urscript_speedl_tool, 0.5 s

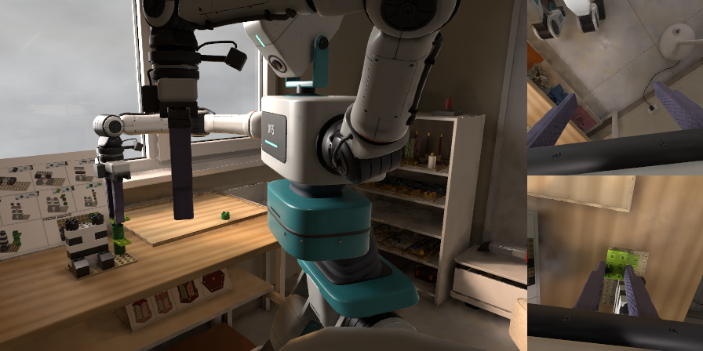R -418 351 1029, 0 100 0, 68 0 -73, 31. L -120 151 538, 0 100 0, 24 0 -97, 128. Base. Camera 467, 0 22 98, 100 0 0

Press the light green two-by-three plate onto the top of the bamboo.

speedl(in_tool([-0.001, 0.000, 0.032, 0.00, 0.00, -0.02]), a=5) # right
rq_move(213) # right
speedl(in_tool([0.000, 0.000, 0.000, 0.00, 0.00, 0.00]), a=5) # left
rq_move(0) # left
set_base([0.000, 0.000, 0.000])
